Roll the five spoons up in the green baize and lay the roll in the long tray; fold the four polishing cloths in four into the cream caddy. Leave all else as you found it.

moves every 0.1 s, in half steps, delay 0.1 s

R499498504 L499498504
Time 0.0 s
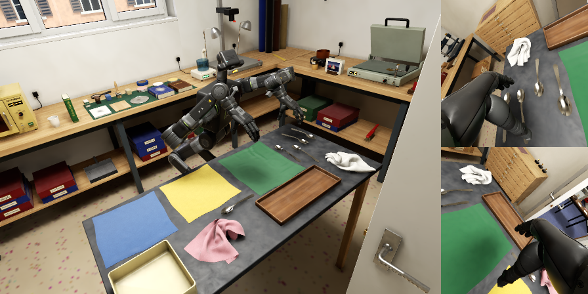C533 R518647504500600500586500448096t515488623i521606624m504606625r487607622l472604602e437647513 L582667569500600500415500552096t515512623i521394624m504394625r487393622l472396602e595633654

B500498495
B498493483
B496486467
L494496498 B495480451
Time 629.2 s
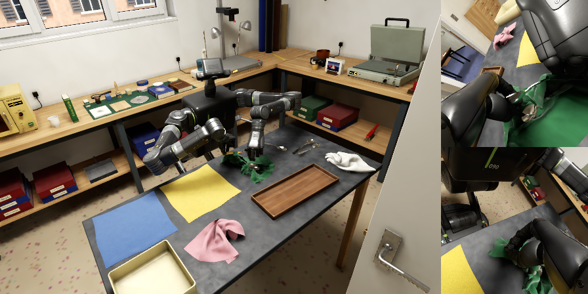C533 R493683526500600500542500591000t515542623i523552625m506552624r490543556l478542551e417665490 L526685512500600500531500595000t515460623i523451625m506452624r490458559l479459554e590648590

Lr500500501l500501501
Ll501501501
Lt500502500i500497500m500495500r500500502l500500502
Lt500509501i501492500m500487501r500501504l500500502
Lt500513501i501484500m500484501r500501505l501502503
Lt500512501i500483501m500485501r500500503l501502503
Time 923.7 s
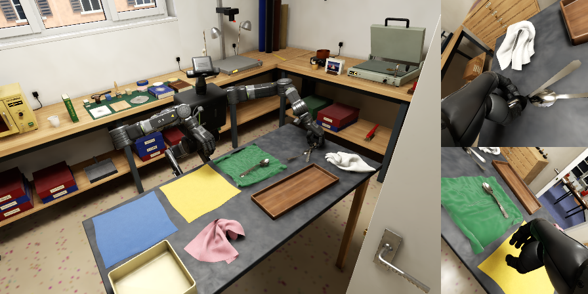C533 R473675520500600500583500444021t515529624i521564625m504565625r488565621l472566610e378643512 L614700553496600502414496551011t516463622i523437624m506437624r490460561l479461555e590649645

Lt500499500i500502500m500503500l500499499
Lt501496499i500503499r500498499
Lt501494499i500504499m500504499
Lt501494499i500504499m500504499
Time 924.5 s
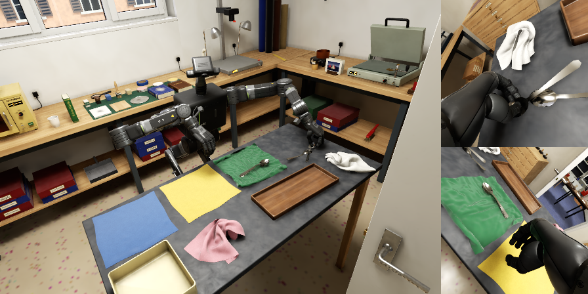C533 R473675520500600500583500444021t515529624i521564625m504565625r488565621l472566610e378643512 L614700553496600502414496551003t516459622i523441624m506441624r490459559l478460554e590649645

Lt501489496i499506498m500506497r500500499l501500499
Lt502482493i498511497m499511496
Lt501487495i499508498m500508497r500500497
Lr500500497l501500498
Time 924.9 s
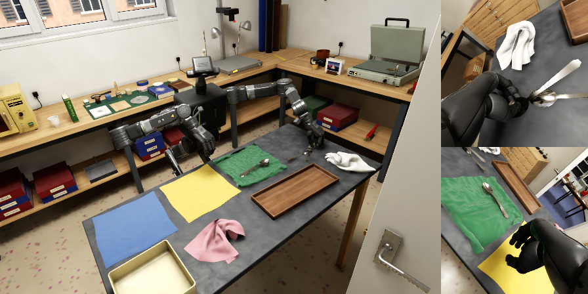C533 R473675520500600500583500444021t515529624i521564625m504565625r488565621l472566610e378643512 L614700553496600502414496551000t515457622i523443624m506443624r490460563l479461557e590649645

Lt502488495i499506498m500507497l501500498
Lr500500497l500500498
Lr500500497l500500498
Ll500500498
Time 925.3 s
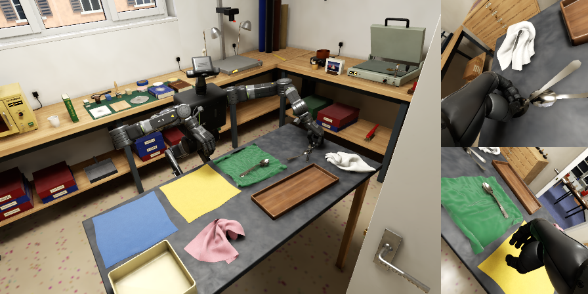C533 R473675520500600500583500444021t515529624i521564625m504565625r488565621l472566610e378643512 L614700553496600502414496551000t515457622i523444624m507444624r490460561l479461555e590649645

Lr500499497l500499498
hold
hold
Lr499499499l500499499
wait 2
Li499506498m499507497r500499499l500499499
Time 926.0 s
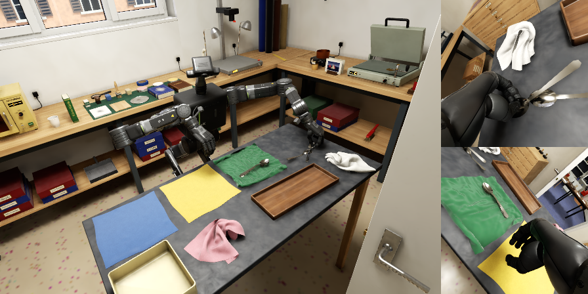C533 R473675520500600500583500444021t515529624i521564625m504565625r488565621l472566610e378643512 L614700553496600502414496551000t515457622i523444624m506444624r490458556l478458551e590649645

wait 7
Lt502485494i499508497m500509496r500499500
L499500502t503483493i499509497
L499498502t503482492m499510495
L499498502i498509496
L499496502500502500500m499511495
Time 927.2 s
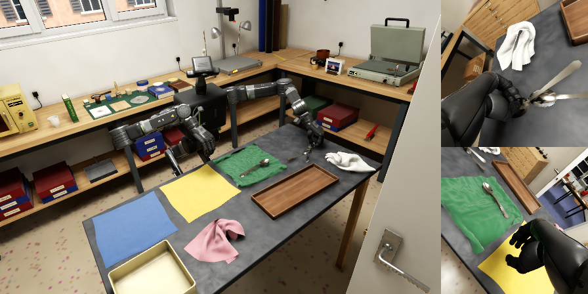C533 R473675520500600500583500444021t515529624i521564625m504565625r488565621l472566610e378643512 L614699553496600502414496551000t515456622i524444625m506444624r490457556l478458551e590649645

L499494504t502485494i498508497m500509496
L499490504499502497500t502487495i499506498m500507497
L497490503498502499500t502489496
L497488501499504502500
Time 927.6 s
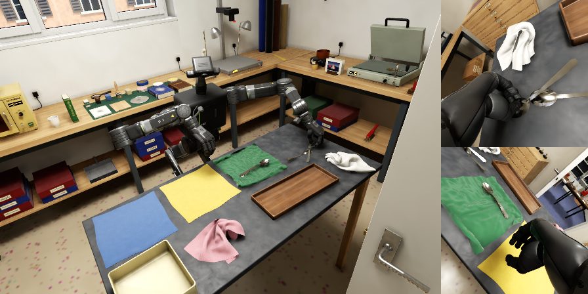C533 R473675520500600500583500444021t515529624i521564625m504565625r488565621l472566610e378643512 L614699554497600502415496552000t516456622i523444624m506445624r490457556l478458551e590649645

L497486503499506502500t501488495
L499484504499508504500
L496484505498510506500
L497482503500512506500
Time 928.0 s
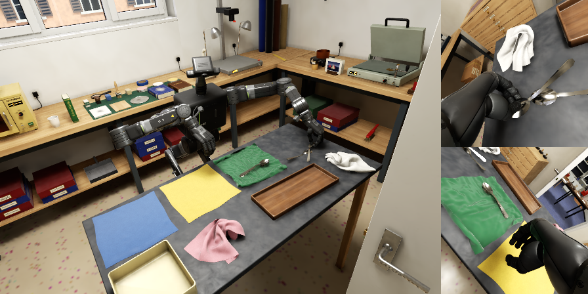C533 R473675520500600500583500444021t515529624i521564625m504565625r488565621l472566610e378643512 L613697554495600502417495556000t516457623i523444625m506446624r490457556l478458551e590648646

L496482505500512506500
L496482505499510508500
L496482505499510508500
L495480502502510507500
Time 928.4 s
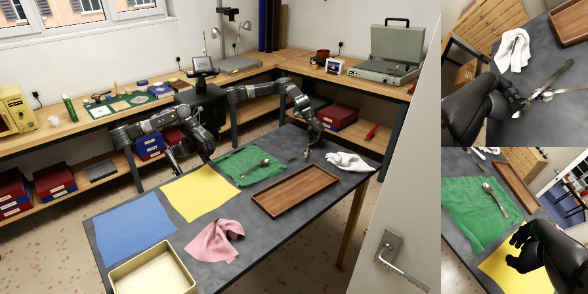C533 R473675520500600500583500444021t515529624i521564625m504565625r488565621l472566610e378643512 L613694555491600502422491562000t516457623i523444625m506446624r490457556l478458551e590648648

L491478501502512507500
L489476500502512507500
L489476500503510510500
L487476500503510510500
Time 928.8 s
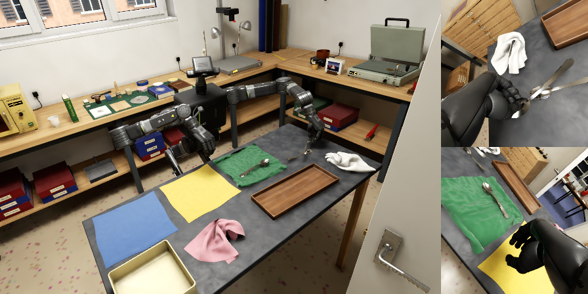C533 R473675520500600500583500444021t515529624i521564625m504565625r488565621l472566610e378643512 L611690555486599504427487567000t516457623i523444625m506446624r490457556l478458551e590647648

L487476500503510508500
L489478500502510507500
L491480501502508507500
L493486502502506505500
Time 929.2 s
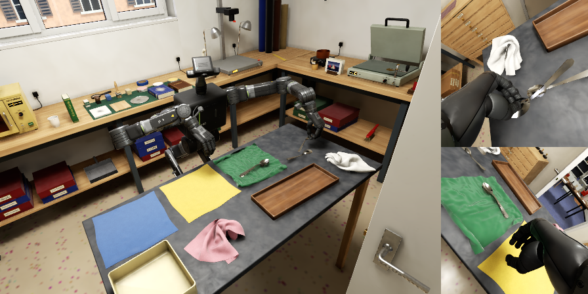C533 R473675520500600500583500444021t515529624i521564625m504565625r488565621l472566610e378643512 L609686555480598507434481572000t516457623i523444625m506446624r490457556l478458551e590646646

L496490500
L497494501t500487495m500505498
hold
hold
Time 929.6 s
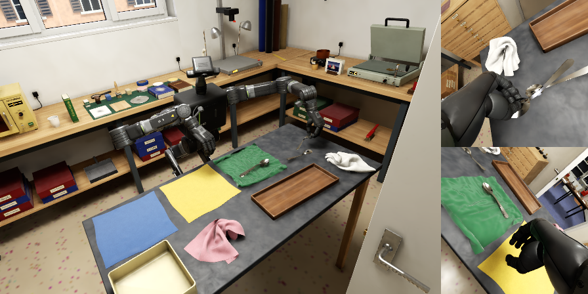C533 R473675520500600500583500444021t515529624i521564625m504565625r488565621l472566610e378643512 L608684555479597509435479573000t516457623i523444625m506446624r490457556l478458551e590645645

hold
hold
hold
hold
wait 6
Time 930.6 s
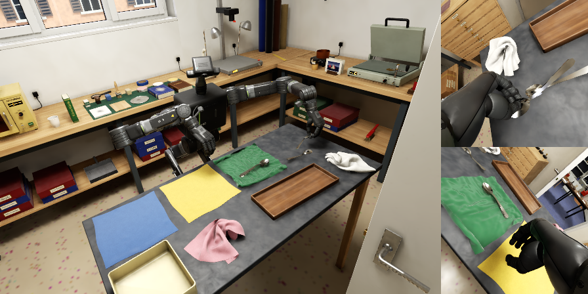C533 R473675520500600500583500444021t515529624i521564625m504565625r488565621l472566610e378643512 L608684555479597509435479573000t516457623i523444625m506445624r490457556l478458551e590645646

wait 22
Lt499487494
hold
hold
hold
hold
hold
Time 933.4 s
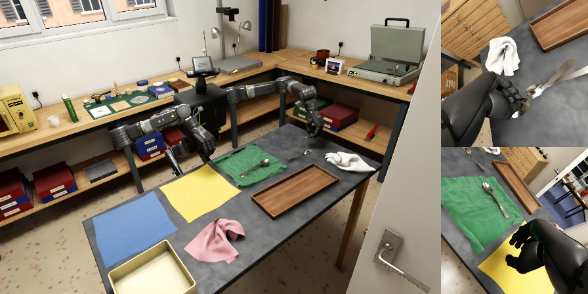C533 R473675520500600500583500444021t515529624i521564625m504565625r488565621l472566610e378643512 L608684555479597509435479573000t515456623i523444625m506445624r490457556l478458551e590645646

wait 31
L497496501
L493496497500502500500
L486496492500504500500
L471498485502506501500
L461498479502506501500e498486478
L449496472504508501500e496484471
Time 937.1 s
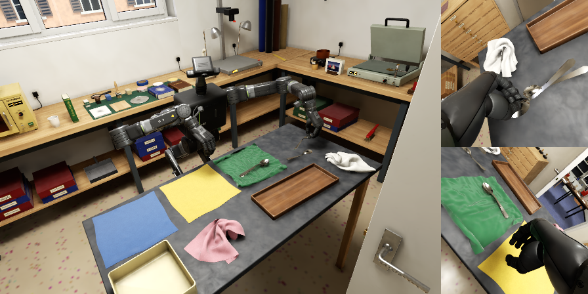C533 R473675520500600500583500444021t515529624i521564625m504565625r488565621l472566610e378643512 L605684553479597510438478575000t515456623i523444625m506445624r490457556l478458551e590644643

L444494468504510501500
L438496466504510501500
L439498464504510501500
L441498465504510500500
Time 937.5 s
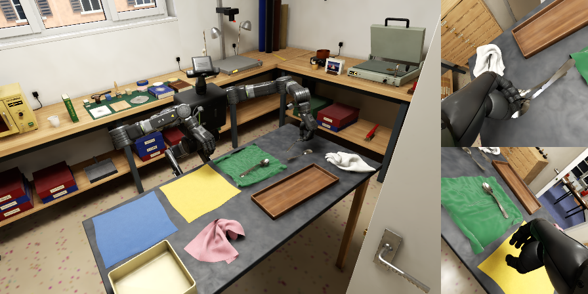C533 R473675520500600500583500444021t515529624i521564625m504565625r488565621l472566610e378643512 L594684546479597514442476578000t515456623i523444625m506445624r490457556l478458551e589643636

L440496467504510500500
L440496467504510501500
L442498467504510501500
L445500471504508501500e488488459
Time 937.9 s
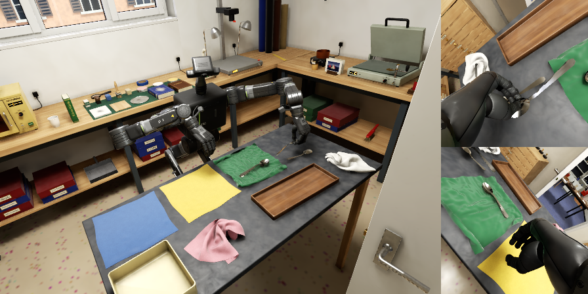C533 R473675520500600500583500444021t515529624i521564625m504565625r488565621l472566610e378643512 L583684540480596518447474581000t515456623i523444625m506445624r490457556l478458551e587642630

L447500471504506501500
L450500473504506501500
L450502473504506501500
L452502475506504502500
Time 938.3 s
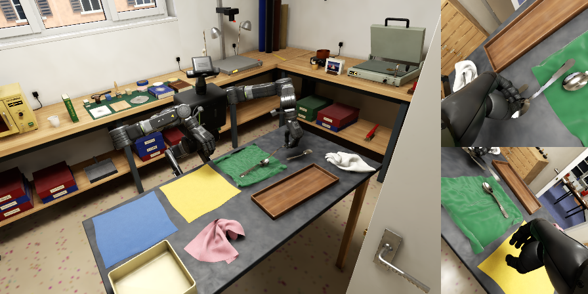C533 R473675520500600500583500444021t515529624i521564625m504565625r488565621l472566610e378643512 L573684534480595522452471583000t515456623i523444625m506445624r490457556l478458551e585640622

L453502476506504502500
L453502476504504501500
L453504476504504500500
L453504476504504500500e478492457
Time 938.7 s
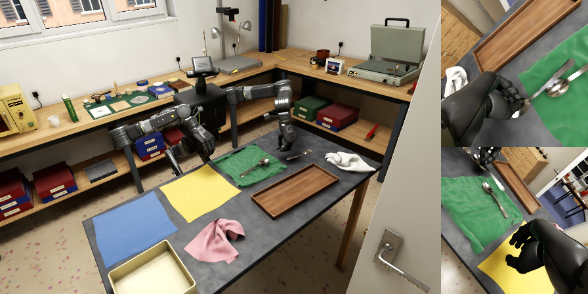C533 R473675520500600500583500444021t515529624i521564625m504565625r488565621l472566610e378643512 L563685529480594526455467583000t515456623i523444625m506445624r490457556l478458551e582640614

L452504475506504502500e476492457
L453502476504504501500
L453502476504504501500
L455502477504504501500
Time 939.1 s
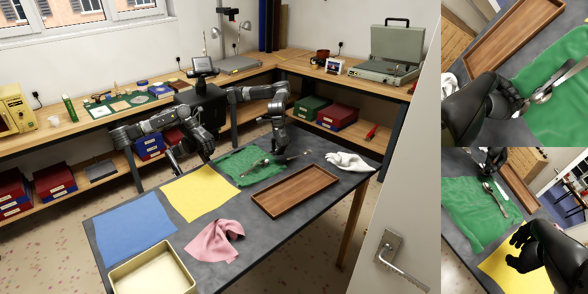C533 R473675520500600500583500444021t515529624i521564625m504565625r488565621l472566610e378643512 L554686524480593530457464583000t515456623i523444625m506445624r490457556l478458551e577639606

L459504478504504501500
L468506484504504501500
L476508489
L485510494500502500500
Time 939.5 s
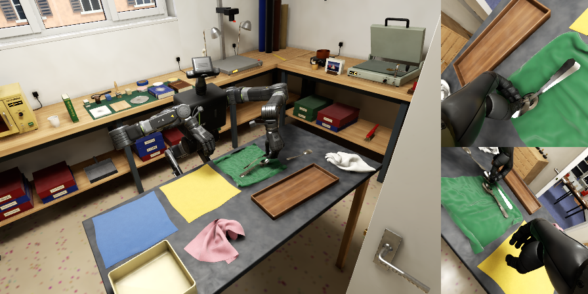C533 R472675520500600500583500444021t515529624i521564625m504565625r488565621l472566610e378643512 L546688520480592533459461583000t515456623i523444625m506445624r490457556l478458551e572639599

L493510497500502500500
L494510498500502500500
L496510499
L496510500
